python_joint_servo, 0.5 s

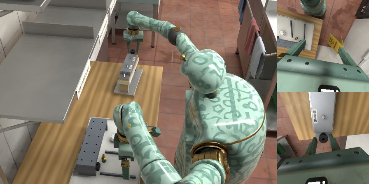R joints 102 72 -100 43 128 -106 88, 422 -696 163, 1 0 -100, 99 12 1, 40. L joints 158 53 -120 126 165 -108 98, 322 230 352, 0 1 -100, 0 100 1, 110. Torso joints 352. Base. Camera 233 870 1221, 7 -75 -66, -99 -11 2
right.servo_j([1.779, 1.258, -1.743, 0.750, 2.241, -1.854, 1.530])
right.gripper.move(0.040)
left.servo_j([2.753, 0.926, -2.100, 2.203, 2.872, -1.892, 1.708])
left.gripper.move(0.110)
torso.move(0.352)
base.move(0.000, 0.000, 0.000)

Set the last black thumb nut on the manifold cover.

right.servo_j([1.890, 1.322, -1.699, 1.002, 2.257, -2.037, 1.621])
